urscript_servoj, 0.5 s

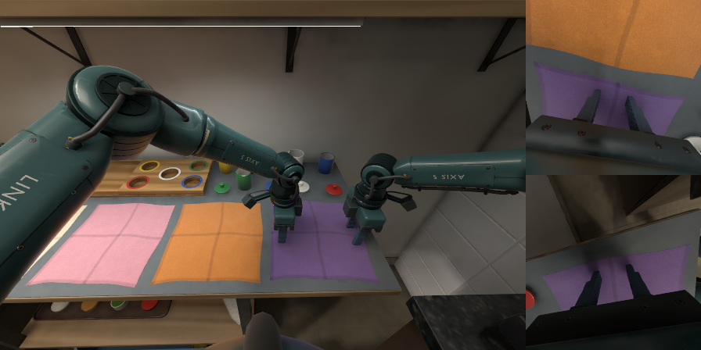R joints 102 46 -124 100 -85 64 142, 460 -249 14, -1 -1 -100, -100 3 1, 44. L joints 106 -8 -133 75 -56 54 154, 466 -51 15, 0 -1 -100, 100 -2 0, 45. Torso joints 401. Base. Head 0 38. Camera 116 0 482, 79 0 -61, 0 -100 0
servoj([1.7881, 0.8064, -2.1727, 1.7439, -1.4827, 1.1225, 2.4701]) # right
rq_move(152) # right
servoj([1.8571, -0.1427, -2.3219, 1.3033, -0.9766, 0.9364, 2.6822]) # left
rq_move(151) # left
set_torso([0.401])
set_base([0.000, 0.000, 0.0000])
set_head([-0.0007, 0.6620])

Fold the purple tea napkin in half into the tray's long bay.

servoj([1.7754, 0.8021, -2.1743, 1.7354, -1.4879, 1.1131, 2.4694]) # right
servoj([1.8429, -0.1462, -2.3256, 1.2915, -0.9808, 0.9342, 2.6786]) # left
set_base([0.000, 0.000, -0.0001])
